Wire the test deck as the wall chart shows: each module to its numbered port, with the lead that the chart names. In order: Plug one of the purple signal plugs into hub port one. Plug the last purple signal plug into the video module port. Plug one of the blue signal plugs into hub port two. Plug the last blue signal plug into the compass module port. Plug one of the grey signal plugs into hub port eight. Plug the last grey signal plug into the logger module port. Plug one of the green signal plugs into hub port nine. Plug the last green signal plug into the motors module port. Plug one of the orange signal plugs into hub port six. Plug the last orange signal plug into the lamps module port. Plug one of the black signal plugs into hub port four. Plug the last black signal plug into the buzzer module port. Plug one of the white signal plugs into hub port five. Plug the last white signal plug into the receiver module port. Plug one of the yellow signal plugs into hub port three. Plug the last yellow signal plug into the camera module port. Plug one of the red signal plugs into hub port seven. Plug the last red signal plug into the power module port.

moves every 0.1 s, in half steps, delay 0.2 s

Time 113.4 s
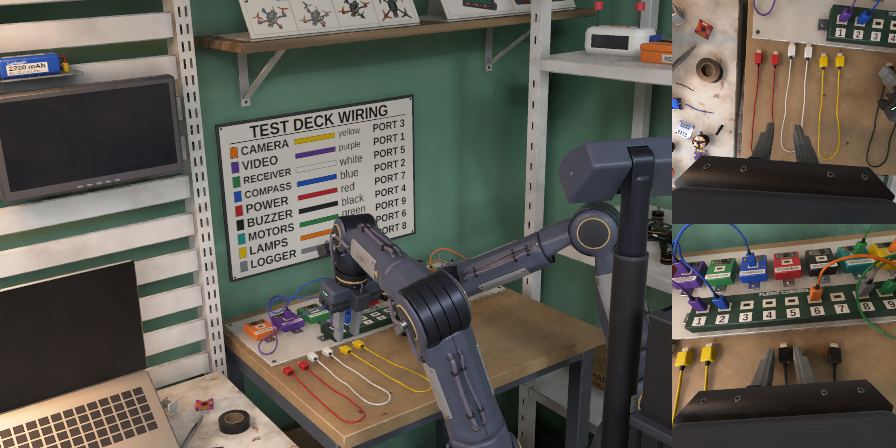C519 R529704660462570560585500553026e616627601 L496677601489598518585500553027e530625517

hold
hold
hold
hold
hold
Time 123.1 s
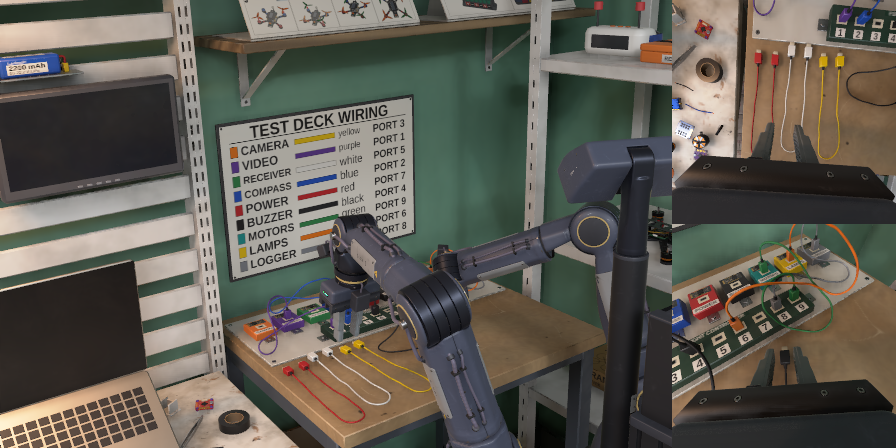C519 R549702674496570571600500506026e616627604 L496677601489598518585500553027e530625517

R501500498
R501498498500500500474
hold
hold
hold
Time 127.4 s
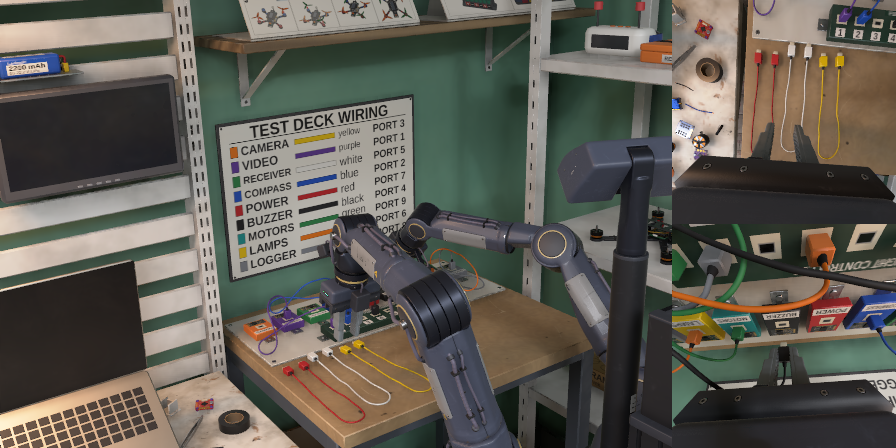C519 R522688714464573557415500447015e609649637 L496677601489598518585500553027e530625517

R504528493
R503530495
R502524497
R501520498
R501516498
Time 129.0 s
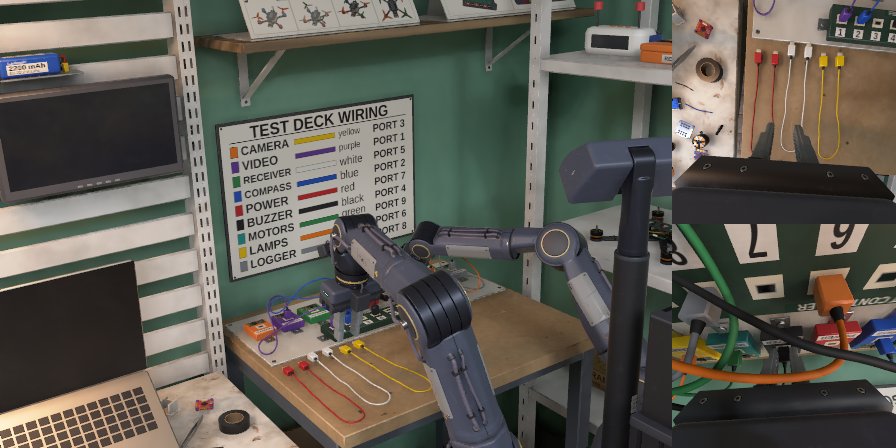C519 R522698713463572559415500447015e611649638 L496677601488598518585500553027e530625517

R502500497497500498512 L479512592533500520500
R508484488 L476518607538500523500
R513462480 L474522610541500525500
R518428473499500502500 L478536596540500527500
R520398470497506505500 L482546573539500524500
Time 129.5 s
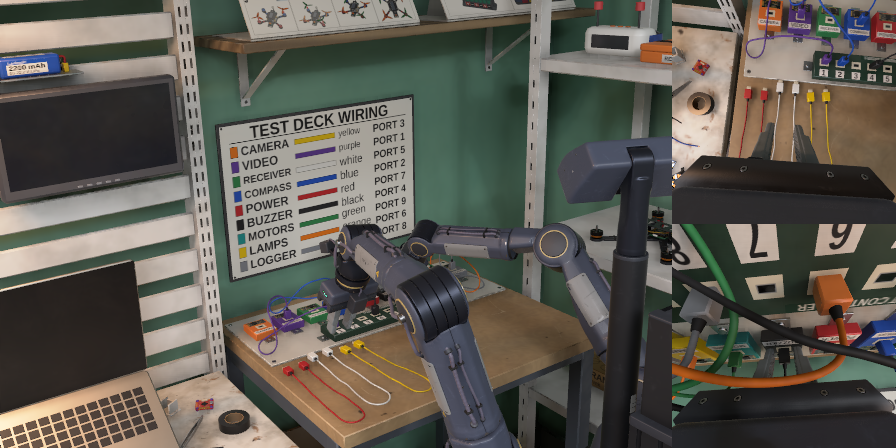C519 R523697712464574557415500447027e612648637 L491681622474588540584500554027e530625525

R527382463484524516500 L493544539533500520500
R539392454470542526500 L499532512523500513500
R564422437462558535500 L503518499512500508500
R584456419457570539500
R599486407456576540500
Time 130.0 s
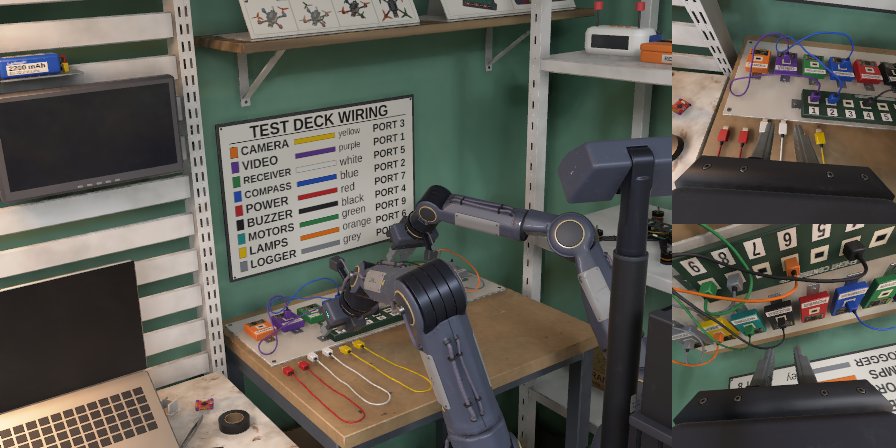C519 R530672702465576554408482466027e619638630 L488691635461569561584500554027e531624527

R600502406455578537500
R602510410458578534500
R604512411458582534500
R604512414459582532500
R606512415461582529500
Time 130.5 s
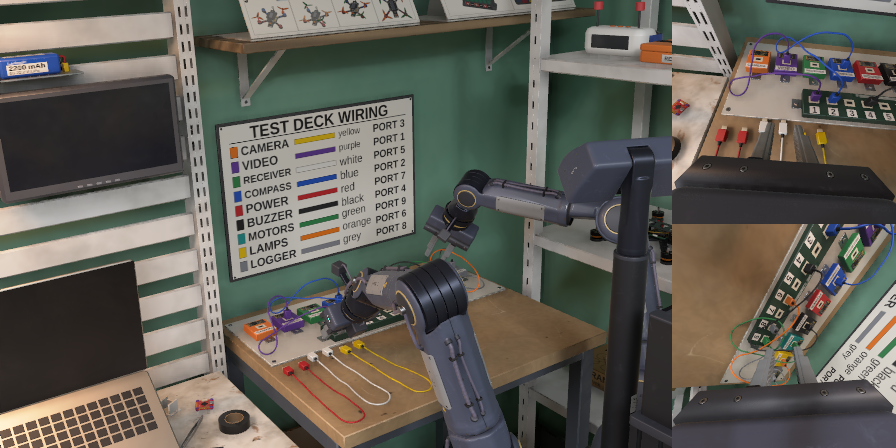C519 R555670680471585545422452540027e643627614 L488691635460568561584500554027e531624527

R612514416460586526500
R613514419462586525500
R614514420463590523500
R611512421465590523500
R610512422468590519500
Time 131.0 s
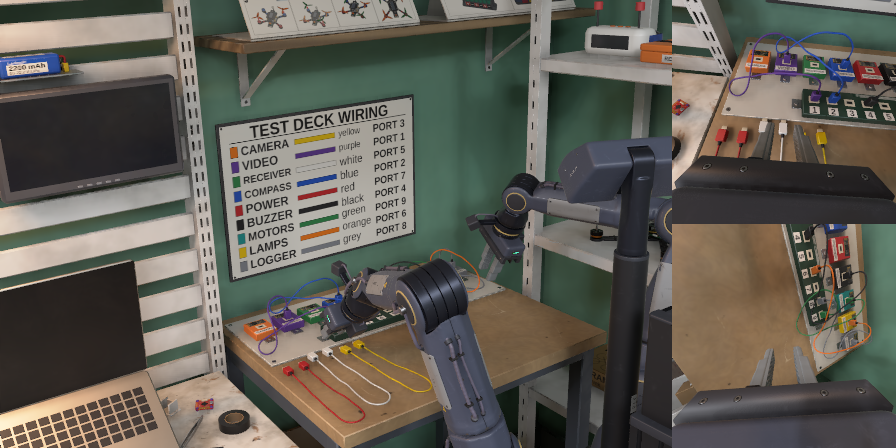C519 R582673659478591534487463592027e665626598 L488691635460568561584500554027e531624527

R612514424469590518500
R602512431469590513500
R590510438471590511500
R563506456477574509500
R540506474484554506500
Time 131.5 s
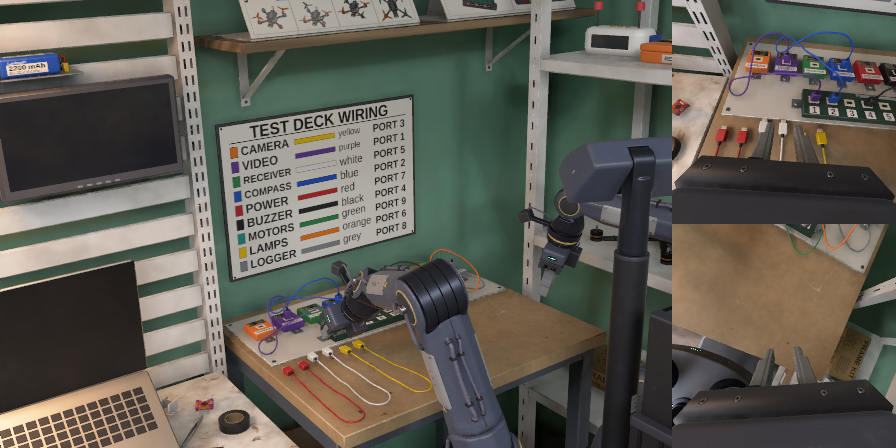C519 R609676640486596523563491577027e682632581 L488691635460568561584500554027e531624528

R518504488492528502500
hold
R501498498498502499500
hold
R501500498500500500500
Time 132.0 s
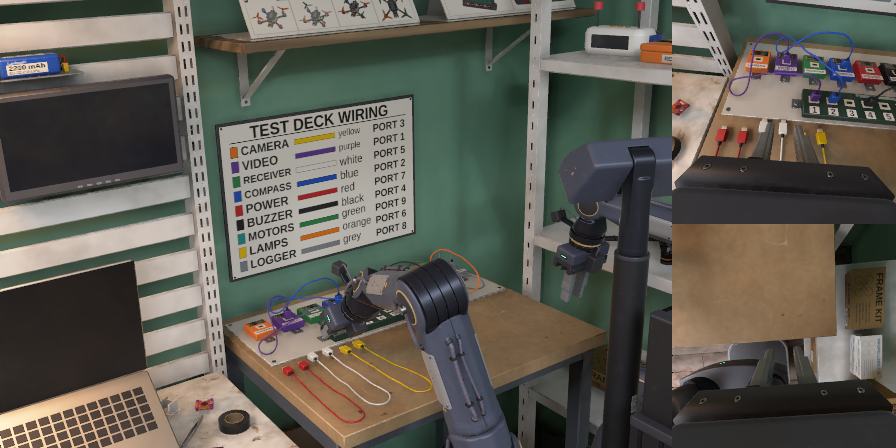C519 R617677636489598518584500554027e683633577 L488691635460568561584500554027e531624528

hold
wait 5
L500500500
hold
hold
hold
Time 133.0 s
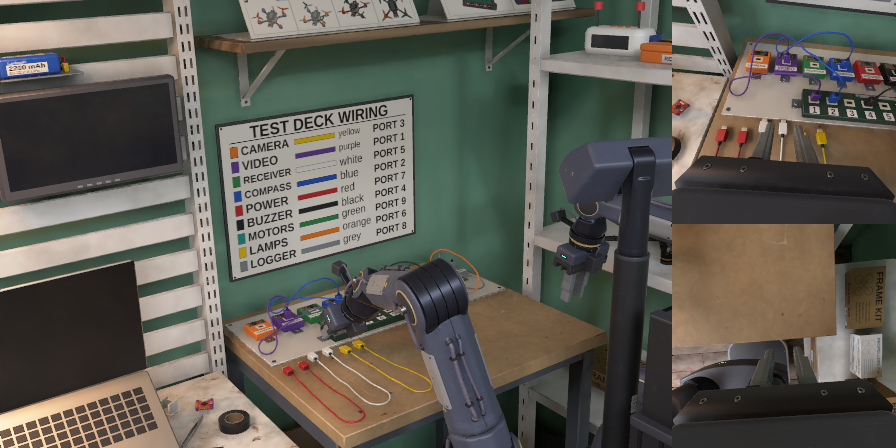C519 R617677635489598517584500554027e683633577 L488691635460568561584500554027e531624528

L491520513
L482544527501502498500
L484562523499502497500
L491562510
L499540502
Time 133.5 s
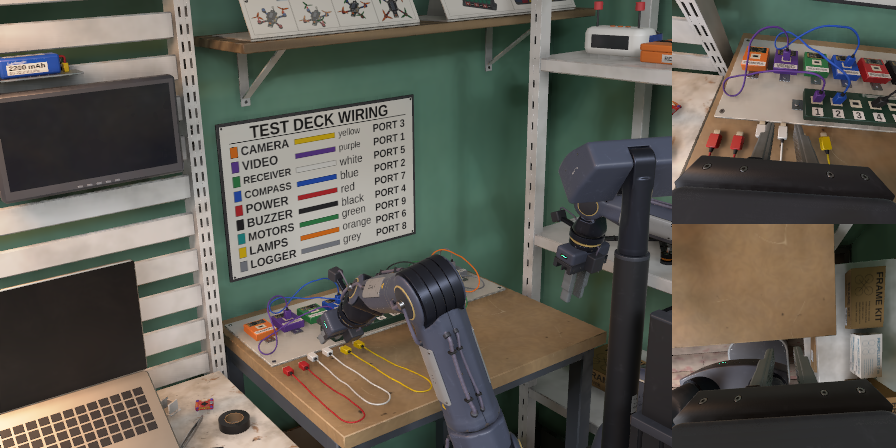C519 R617677636489598517584500554027e683633577 L485699639461569562585500553027e530625535

hold
hold
L499498497500500500473
hold
hold
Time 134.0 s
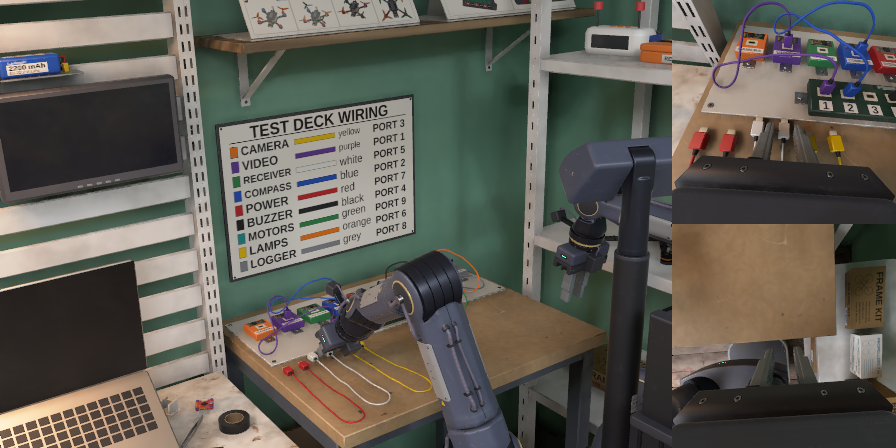C519 R617677636489598517584500554027e683633577 L485704639462569562585500553027e530625539

L501498498
hold
hold
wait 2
L501488498
L501474498499502502500
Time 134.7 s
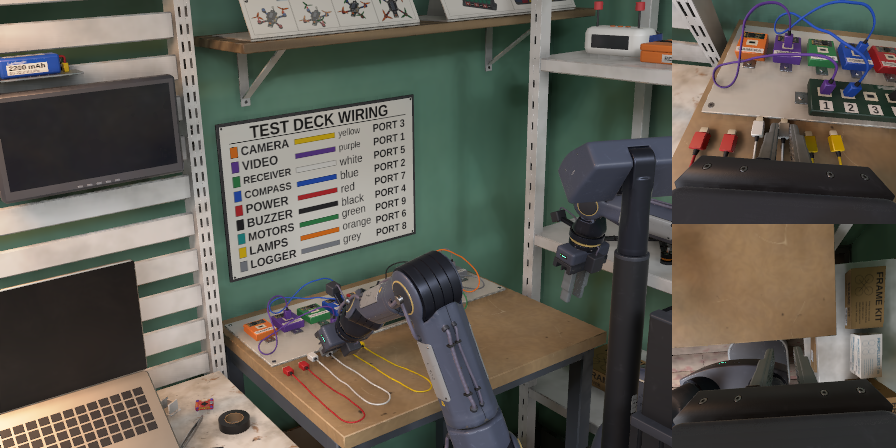C519 R617677636489598517584500554027e683633577 L485704639462569562585500553015e530625539

L501450498493510510500
L502432501487524523500
L510422507476544539500
L518424517464560553500
L533436530459570561500
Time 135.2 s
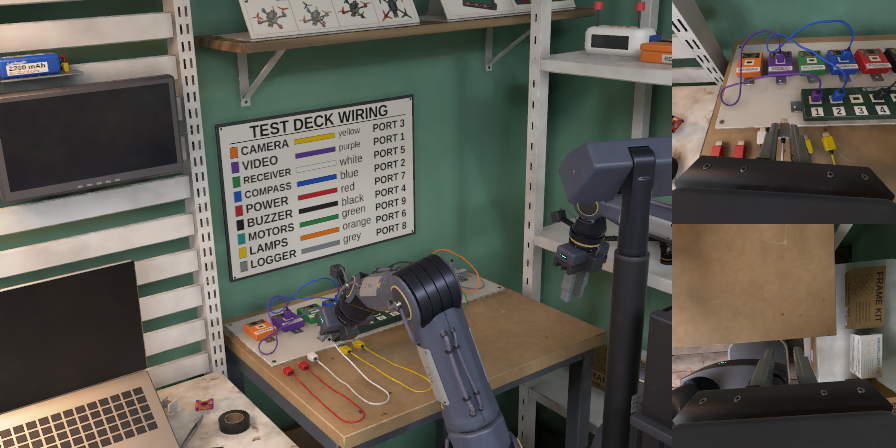C519 R617677635489598517584500554027e683633577 L486692640461569562591518537015e529625533

L546452543456574565500
L556470552459576564500
L560480557459576564500
L561488556459574564500
L561494556460572562500
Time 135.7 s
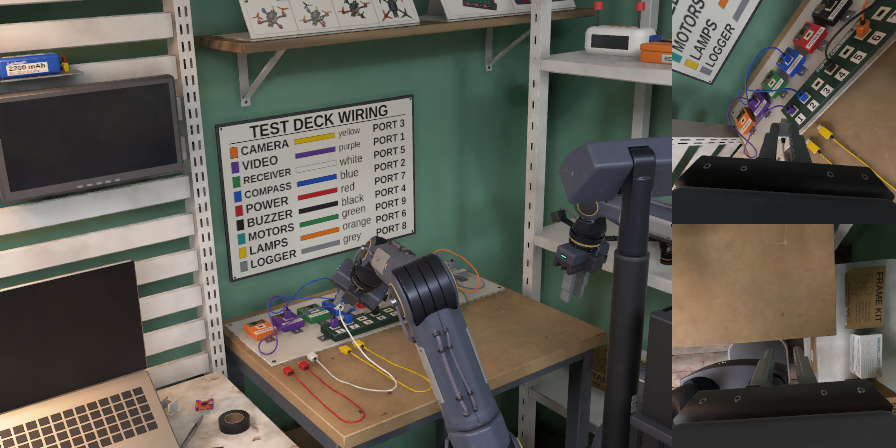C519 R617677636489598517584500554027e683633577 L497681651462570560568565466015e528626539

L563496557460574562500
L561498556460576560500
L560500555460576560500
L560504555461574561500
L561508556460576562500
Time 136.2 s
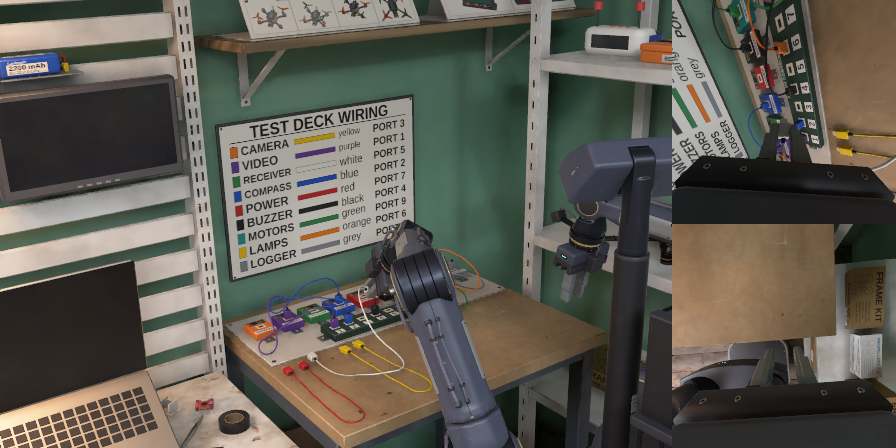C519 R617677636489598517584500554027e683633577 L512680666463572559491560421015e529629553

L555512554461574561500
R499498497 L529526543464572557500
L503538531467568553500
L487532520475548536500
L488516514488524518500
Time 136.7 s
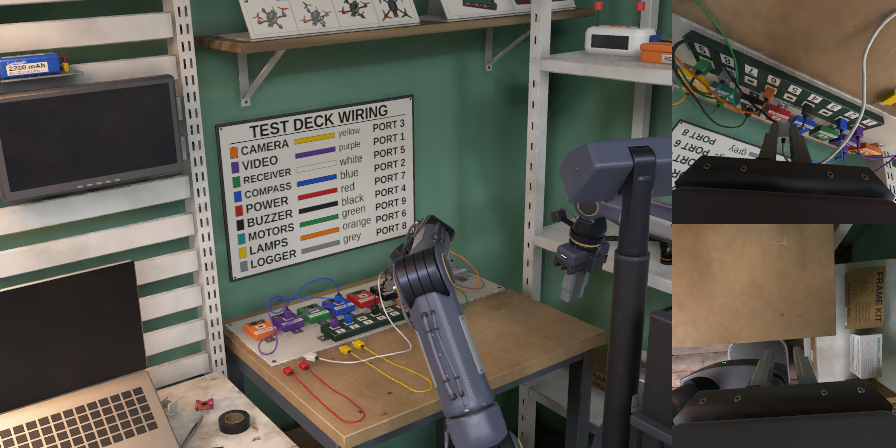C519 R617677636489598517584500554027e683633577 L522686678463573558422510438015e530634567

L496506507496508507500
hold
L499498497
hold
hold
hold
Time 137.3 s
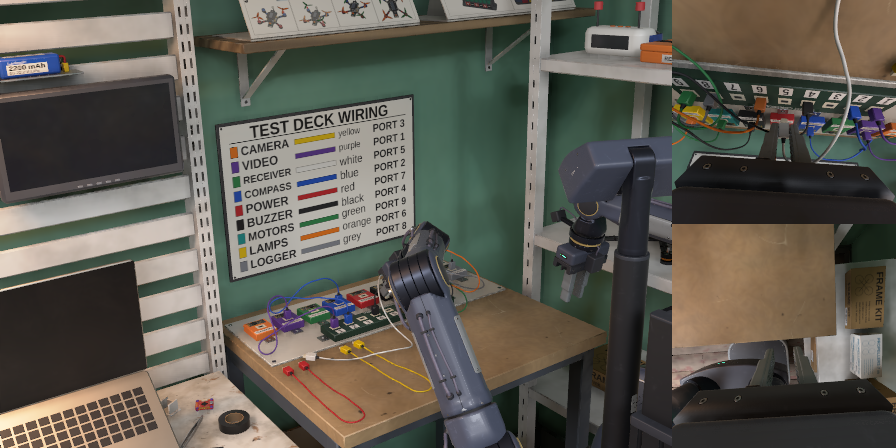C519 R617677636489598517584500554027e683633577 L521688680463573558416500446015e530636570

L504512498500502500500
L507524497
L506532499
L504528498
L501524498
L499516497
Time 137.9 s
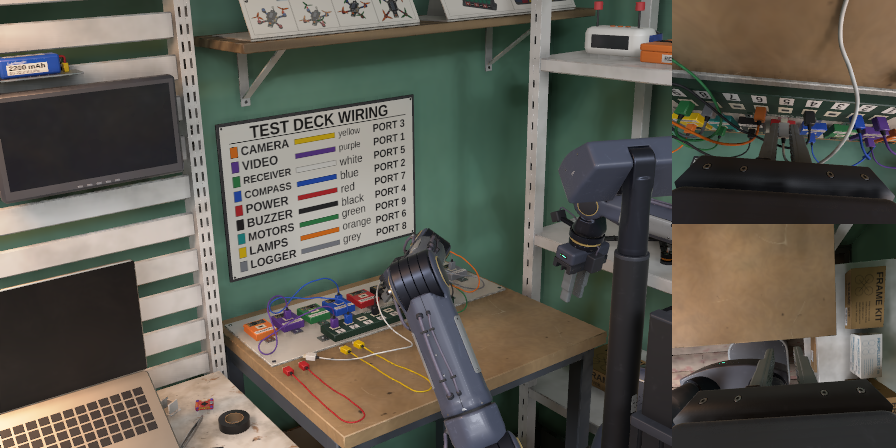C519 R617677636489598517584500554027e683633577 L522694680464573558415500447015e530637570

L499516497
L499516497
L499520497
L500526500
L500530500
